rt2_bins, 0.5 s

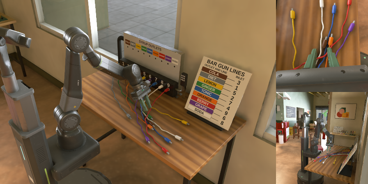R 432 -249 104, 5 -50 -87, -100 -9 0, 27. Base. Camera -513 -1095 1061, 59 58 -56, 70 -72 0

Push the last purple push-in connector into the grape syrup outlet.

0 80 85 127 129 128 55 192 128 128 128
